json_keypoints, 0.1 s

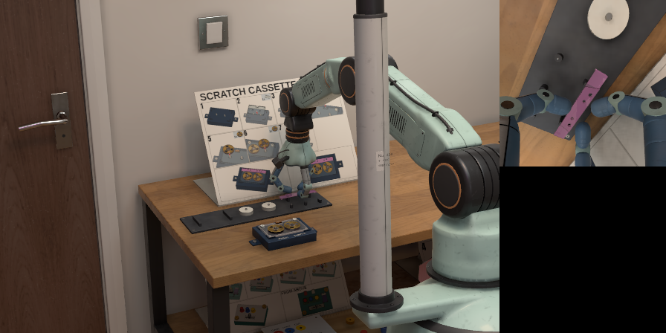R 654 97 18, 1 1 -100, 99 14 1, 25, tips 0 -23 131, 17 9 131, -17 10 130. Camera -1219 729 879, 90 -24 -37, -27 -96 -2
{"arm": {"points": [652.5, 96.3, 138.2, 631.7, 94.3, 17.9, 676.2, 100.7, 18.5], "thumb": [0.0, -22.7, 131.4], "index": [16.5, 9.4, 130.6], "middle": [-17.0, 10.1, 130.4]}}

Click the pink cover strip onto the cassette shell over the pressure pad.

{"arm": {"points": [652.8, 96.1, 137.1, 630.7, 93.9, 16.8, 677.8, 100.7, 17.4], "thumb": [0.0, -23.0, 132.1], "index": [19.5, 11.4, 132.7], "middle": [-19.0, 11.1, 132.4]}}
